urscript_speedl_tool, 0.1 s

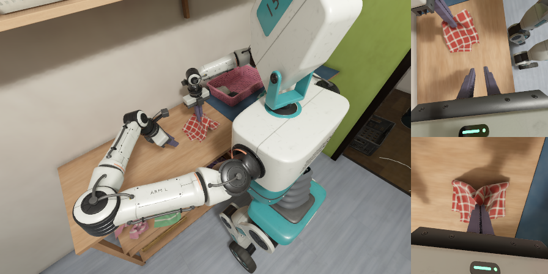R -95 695 750, 0 100 0, 83 0 55, 3. L -204 632 539, 25 89 37, 63 14 -77, 24. Base. Camera 773, -7 75 66, 100 9 0

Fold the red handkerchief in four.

speedl(in_tool([-0.002, -0.002, -0.010, 0.00, 0.00, 0.00]), a=5) # right
rq_move(255) # right
speedl(in_tool([0.000, 0.000, 0.000, 0.00, 0.00, 0.00]), a=5) # left
rq_move(206) # left
set_base([0.000, 0.000, 0.00])
